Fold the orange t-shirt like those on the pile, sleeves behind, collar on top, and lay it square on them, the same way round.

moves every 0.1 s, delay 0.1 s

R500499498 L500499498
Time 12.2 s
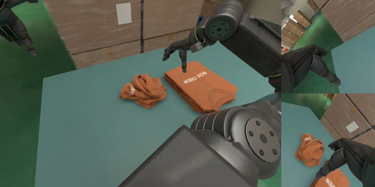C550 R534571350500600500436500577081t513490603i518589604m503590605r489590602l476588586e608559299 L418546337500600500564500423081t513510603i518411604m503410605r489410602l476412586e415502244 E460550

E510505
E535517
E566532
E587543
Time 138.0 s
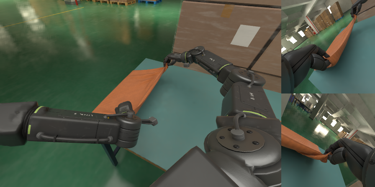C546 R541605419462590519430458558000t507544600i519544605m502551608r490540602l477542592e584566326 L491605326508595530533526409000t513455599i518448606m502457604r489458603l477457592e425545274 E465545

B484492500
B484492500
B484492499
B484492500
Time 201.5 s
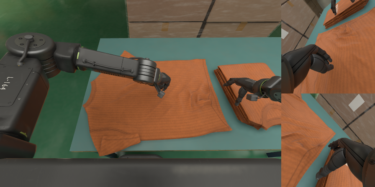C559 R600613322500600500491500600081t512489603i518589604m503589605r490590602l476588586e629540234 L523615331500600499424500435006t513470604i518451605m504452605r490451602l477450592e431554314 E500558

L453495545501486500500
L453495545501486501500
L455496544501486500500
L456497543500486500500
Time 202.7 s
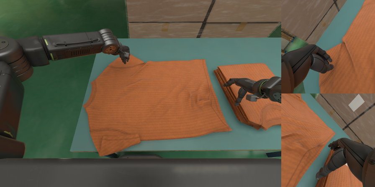C559 R600613322500600500491500600081t512489603i518589604m503589605r490590602l476588586e630540235 L479616378500600499465499406006t513470604i518451605m504452605r490451602l477450592e416553308 E500558

L472520531501487500500
L480525521501489500500
L487529512501492501500e515515504
L493530505e514515504
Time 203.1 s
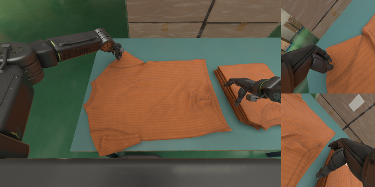C559 R600613322500600500491500600081t512489603i518589604m503589605r490590602l476588586e630540234 L469623390501600499480499402006t513470604i518451605m504452605r490451602l477450592e420558309 E500558

L497525501
L499514499
hold
L499500499
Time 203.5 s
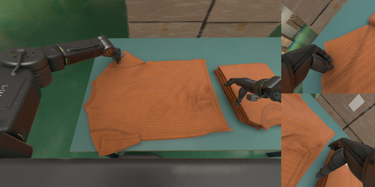C559 R600613322500600500491500600081t512489603i518589604m503589605r490590602l476588586e630540234 L467631392500600499483499401006t513470604i518451605m504452605r490451602l477450592e423562310 E500558

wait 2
L500500499
L499501499
L499501499
L499502499
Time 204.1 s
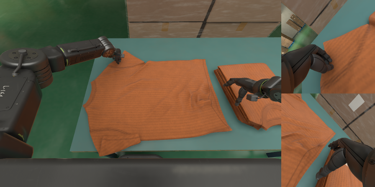C559 R600613322500600500491500600081t512489603i518589604m503589605r490590602l476588586e630540234 L467632392500600500483500401006t513470604i518451605m504452605r490451602l477450592e423562310 E500558

hold
L499502499
Lt500499500
hold
L498501499m499499501
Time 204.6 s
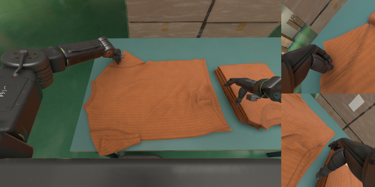C559 R600613322500600500491500600081t512489603i518589604m503589605r490590602l476588586e630540235 L467632392500600500483500401006t513470604i518451605m504452605r490451602l477450592e424562310 E500558

L494501501i499500501
L491501502
L489501503t499500500
L489502503
L489502503i500499500
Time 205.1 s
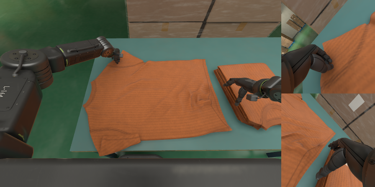C559 R600613322500600500491500600081t512489603i518589604m503589605r490590602l476588586e630540235 L465632393500600500483500401005t513469604i517452606m503451605r490451602l477450592e423562310 E500558

L489501503
L489501503t500501501m501499501
L488502503i501498500
L488502503m501499500
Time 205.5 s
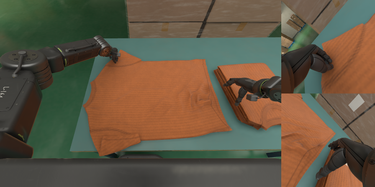C559 R600613322500600500491500600081t512489603i518589604m503589605r490590602l476588586e630540235 L462632395500600500483500401005t512470604i517452605m503452605r490451602l477450592e423563310 E500558

L490502502m500499500
Lt499501500
hold
hold
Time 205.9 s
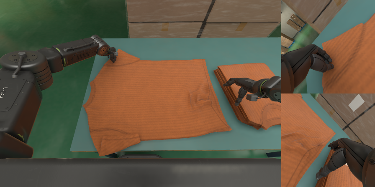C559 R600613322500600500491500600081t512489603i518589604m503589605r490590602l476588586e630540235 L459632396500600500483500401006t513470605i518451605m504451605r490451602l477450592e422563310 E500558

hold
R491498500t500501500i500499500m500499500r499499500l500499500 L498492498t498502499i500499500m500499500r500499500l500499500
R483496500t500505501i500495501m500495500r499495500l500497502 L498482496t498504499i500497500m499497500r500497500l500497500
R475495500t500506501i500494501 L498471493500502500500t498505499i500496500m500496500r500496500l500496500
R473495499t500509501i500493501m500495500r500494500l500496502 L498466488500504499500t500503500i500497500m500497500
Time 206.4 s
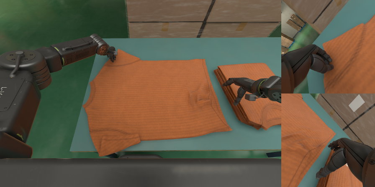C559 R598612322500600500491500600081t512491603i518587605m503588605r489588603l476587586e630540235 L458630395500600500483500401009t512471604i518450605m503450605r490450602l477448592e421562309 E500558

R476495499500501501500i500495500m500495500 L497466481500507500500t501502500i500498500m500497500r500497500l500497500
R480496500500502501500t500506500i500495500m500495500r500496500 L497469474500509500500t501502501i500498500m500497500r500497500l500497500e471480488
R484497500500502500500m500495500r500496500l500495502 L497473465500511500500e466481483
R486498500500502500500t500503500i500496500m500495500r500496500l500494503 L497476458499511499500t500503500i500497500m500497500r500497500l500497500e464483479
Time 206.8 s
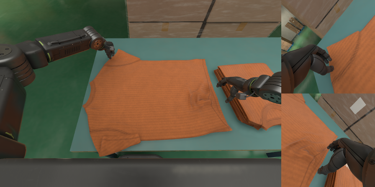C559 R590611322500600500492500600067t513500605i518579605m503581605r489582603l476583588e630543238 L458619390499600500477500403016t512475604i518447605m503446605r489446602l477444592e413556306 E500558

R488498500500502500500t500504500i500499500m500499500r500495500 L496479450499512499500e461486474
R489498500500502500500t500512500i500495500m500498500r500494500l501496502 L495480446499512499500t500502500i500498500l500498500e462486472
R491498500500502500500t500501500i500499500m500499500r500497500 L494483442499512500500t500502500i500498500m500498500r500498500l500498500
R491498500500502500500t500509500i500495500m500496500r500496500l500497501 L494485440499512500500t500503500i500497500m500498500r500497500l500497500
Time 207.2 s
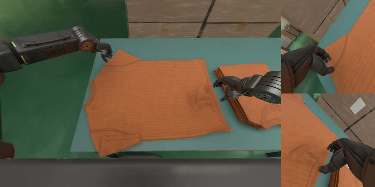C559 R586611322500600500495500600058t513506604i518575605m503577605r489576602l477577591e630545240 L457611375500600501464501407021t512478604i518444605m503443605r489443602l477441592e399550298 E500558

R491499500500503500500t500498500i500498500m500498500r500499500 L493488440498512500500m500498500
R490499500t500499500i500497500m500495500r500496500l500497500 L492490441499512499500t501503500i500498500m500498500r500498500l500498500
R489499500500502500500t500503500i500498500m500498500l500498500 L490493444499511499500i500498500m500498500r500498500l500498500
R487499500500502500500t501511499i500495500m500497500r500496500l500498500 L488495446499511500500t500503500i500497500m500497500r500498500l500497500
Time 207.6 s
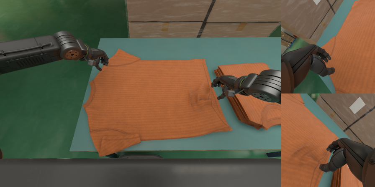C559 R583610323500600500498500600051t513509605i518572605m503574605r489573602l477573592e630547242 L455606355500600501451501413027t512481604i518441605m503441605r489440602l477439592e387548286 E500558

R486499500500503500500t500501500i500498500m500497500l500499500 L486498450498511500500t500503500i500497500m500497500r500497500l500497500
R484500501500504500500t500504500i500496500m500496500r500498500l500498500 L484501452498510500500
R484500501500504500500t499496500i500499500 L481504454499509500500t500503500i500497500m500497500r500497500l500497500
R482500501500504500500t500499500i500498500m500498500r500498500 L478506454499508500500
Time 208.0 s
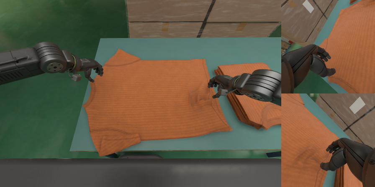C559 R578609323499600500501500600043t513514605i518568605m503570605r489569603l477571592e630550246 L450605338500600501441501420033t513484604i518438605m503438605r489437602l477435592e379548272 E500558

R481499501500504500500t500498500m500498500l500498500 L475508454499508500500t500504500i500496500m500496500r500496500l500496500
R481499501500504500500m500497500r500498500 L474510456499508500500i500498500m500498500r500498500l500498500
R484499501500503500500t500504500i500498500m500499500 L477510462499507500500t500503500i500497500m500497500r500497500l500498500
R488500501501502500500t500501500i500499500m500499500 L482509471499505500500
